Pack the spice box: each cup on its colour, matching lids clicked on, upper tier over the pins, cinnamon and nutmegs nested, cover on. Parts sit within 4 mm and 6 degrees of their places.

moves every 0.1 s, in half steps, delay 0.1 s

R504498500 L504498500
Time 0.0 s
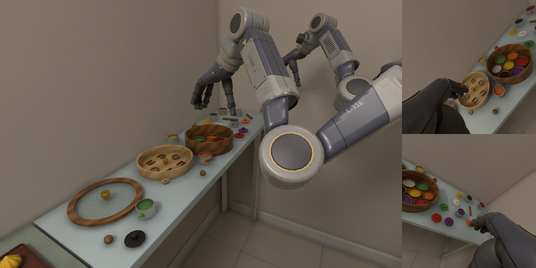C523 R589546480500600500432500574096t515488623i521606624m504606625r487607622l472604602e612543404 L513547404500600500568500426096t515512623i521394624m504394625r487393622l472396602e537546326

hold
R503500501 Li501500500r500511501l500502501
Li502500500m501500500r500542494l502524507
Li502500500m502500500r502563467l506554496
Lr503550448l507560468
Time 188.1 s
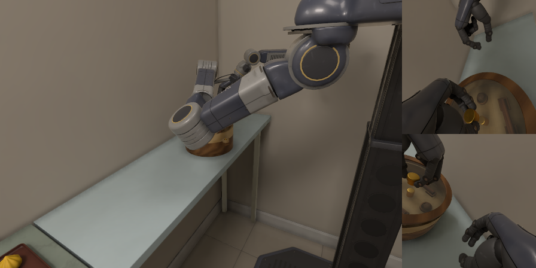C523 R534574518500600500401500516019t515530624i524564625m506563625r490540566l479539560e638524524 L509577476500600500511500401018t515473624i523441625m505439625r490458556l478458551e496549376

hold
L501496495
hold
L500498496t501480494r499499499
hold
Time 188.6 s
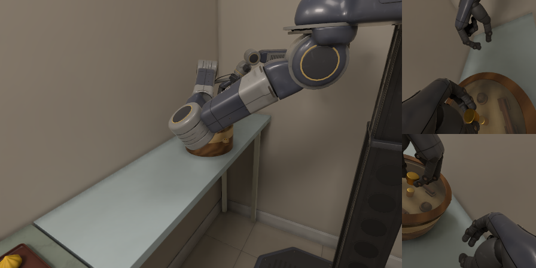C523 R534574518500600500401500516019t515530624i524564625m506563625r490540566l479539560e638524524 L509576475500600500511500401018t515473624i523441625m505439625r490458556l478458551e496549376

hold
L502498499499500503500
L503502501500500504500
L503504501
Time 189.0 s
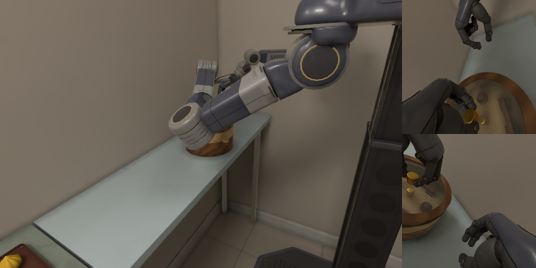C523 R534574518500600500401500516019t515530624i524564625m506563625r490540566l479539560e638524524 L509577475500600500511500401018t514473624i523441625m505439625r490457556l478458551e496549376

L503508498
L502510496
L500512496
L500512496
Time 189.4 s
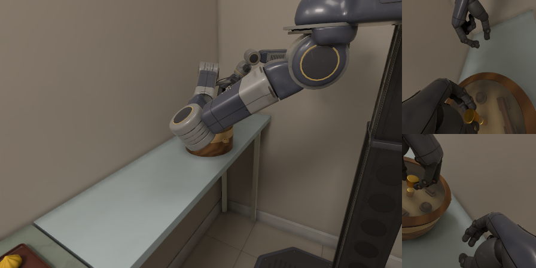C523 R534574518500600500401500516019t515530624i524564625m506563625r490540566l479539560e638524524 L509579476498600500511500401018t514473624i523441625m505439625r490457556l478458551e497550376

L501512497
hold
L501502497
hold
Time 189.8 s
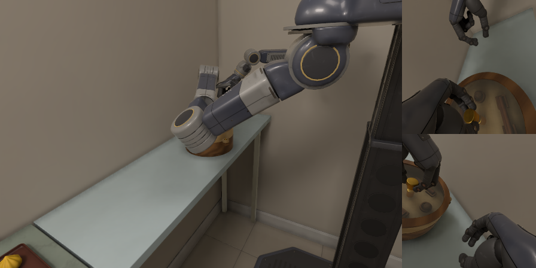C523 R534574518500600500401500516019t515530624i524564625m506563625r490540566l479539560e638524524 L509581476498600501511501401018t514473624i523441625m505439625r490457556l478458551e497552376

hold
Lt501490498i499505499m500505498
Lt500499500i500500501m500501500
Lt500501500i500499500m500499500
Lt500502500i500497500m500497500
Lt500503499i500496499m500496499
L501496497t500507500i500489500m500490500r500501502l500501501
L501476497t501514500i500482500m500483500r501503503l501503503
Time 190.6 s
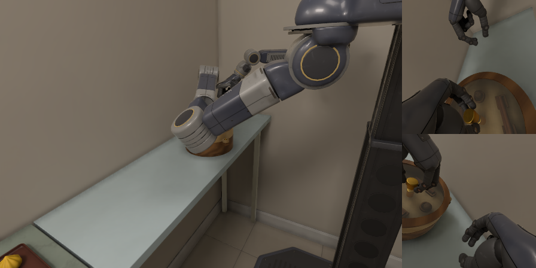C523 R534574518500600500401500516019t515530624i524564625m506563625r490540566l479539560e638524524 L509581476498600500511500401024t514476624i523438625m505436625r490457556l478458551e497552376

L500458493t501514500i500481500m501483500r500502506l500501504
L500454472t501508500m501489500r500501504l500501503
L497458446500496500500l500499504e487488466
L491462422500484500500r500500502l501501504e491496445
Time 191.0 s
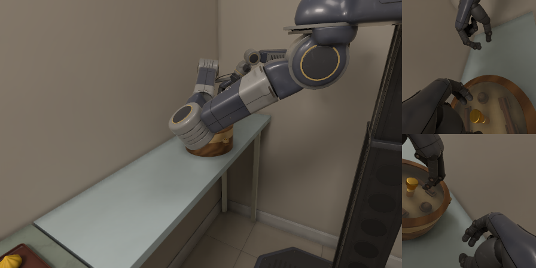C523 R534574518500600500401500516019t515530624i524564625m506563625r490540566l479539560e638524524 L509574474498600500511501401058t515490624i523417625m506417625r490460561l478460555e496549375

L490468404500474500500r500500502l501501504e497506432
L491472397499470498500r500500502e506512427
L491476394499468498500r500500502e512512428
L491476394499466498500r500500502e516512428
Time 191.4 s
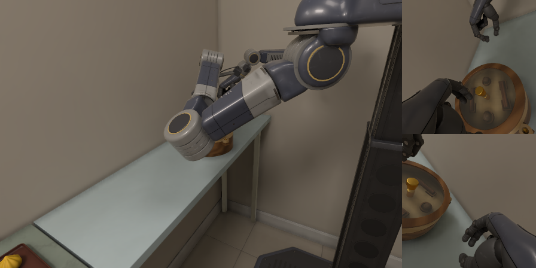C523 R534574518500600500401500516019t515530624i524564625m506563625r490540566l479539560e638524524 L507567455498600500527501404060t515491624i523416625m506416625r490460564l479461559e495550361

L491480394499466498500r500500502e519512429
L490482395499468498500e524512430
L490486399498470497500e531514431
L493498421499480498500e535514440
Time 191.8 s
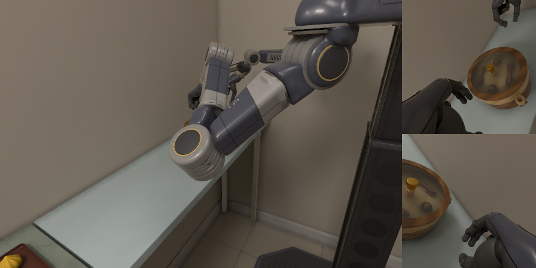C523 R534574518500600500401500516019t515530624i524564625m506563625r490540566l479539560e638524524 L505563432499600501550501413060t515491624i523416625m506416625r490460566l479461560e500553345

L496508445499490498500
L499508470
hold
hold
